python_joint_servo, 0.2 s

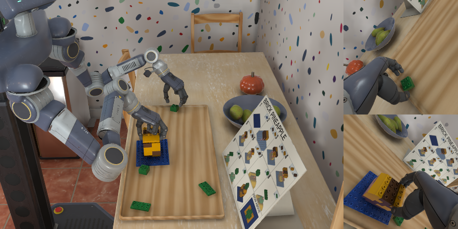R joints 20 59 -83 113 24 -104 72, 425 -28 847, 0 -8 -100, 100 5 0, 57, tips 15 11 124, 24 83 125, 7 83 125, -10 42 56, -22 42 51. L joints 61 37 -49 90 47 -80 -28, 517 321 790, 0 0 -100, -91 42 0, 51, tips 15 -14 124, 24 -79 125, 6 -79 125, -10 -40 66, -21 -39 60. Torso joints 494. Base. Camera 512 -1270 1734, 0 84 -54, 100 -1 -2
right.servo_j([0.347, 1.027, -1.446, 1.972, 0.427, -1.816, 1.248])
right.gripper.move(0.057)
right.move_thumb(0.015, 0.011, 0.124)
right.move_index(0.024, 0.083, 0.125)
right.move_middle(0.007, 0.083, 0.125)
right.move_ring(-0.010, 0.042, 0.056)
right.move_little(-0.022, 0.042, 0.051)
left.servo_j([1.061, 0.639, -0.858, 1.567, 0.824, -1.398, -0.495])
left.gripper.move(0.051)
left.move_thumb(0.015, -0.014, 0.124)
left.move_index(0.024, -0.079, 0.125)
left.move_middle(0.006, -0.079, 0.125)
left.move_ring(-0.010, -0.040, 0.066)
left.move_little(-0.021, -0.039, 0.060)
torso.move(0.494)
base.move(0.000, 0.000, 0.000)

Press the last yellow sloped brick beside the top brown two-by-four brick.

right.servo_j([0.344, 1.044, -1.450, 1.969, 0.446, -1.818, 1.257])
right.gripper.move(0.043)
right.move_thumb(0.018, 0.054, 0.112)
right.move_index(0.022, 0.060, 0.121)
right.move_middle(0.005, 0.062, 0.119)
right.move_ring(-0.011, 0.041, 0.057)
left.servo_j([1.060, 0.640, -0.858, 1.566, 0.825, -1.398, -0.494])
left.gripper.move(0.050)
left.move_thumb(0.015, -0.013, 0.124)
left.move_index(0.024, -0.080, 0.125)
left.move_ring(-0.010, -0.040, 0.067)
